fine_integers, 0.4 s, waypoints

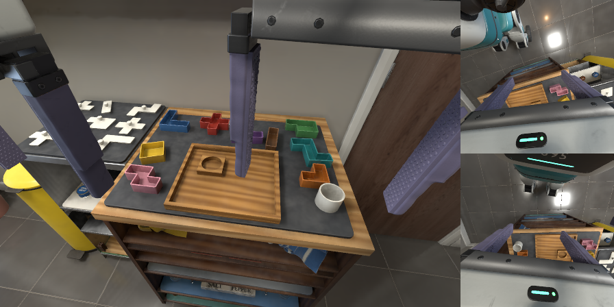R 305 -7 330, 0 0 -100, 0 100 0, 128. L 250 277 306, 0 0 -100, 0 100 0, 128. Base. Head 18 41. Camera 150 26 478, 72 24 -65, 31 -95 0
30520,-651,33049,1,-31413,-7,12800,24957,27692,30566,0,31413,2,12800,0,0,0,3200,7128

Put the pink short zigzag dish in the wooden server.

30493,-570,33050,-1,-31416,-2,12800,24889,27732,30577,-1,31410,-5,12800,0,0,925,3201,7128
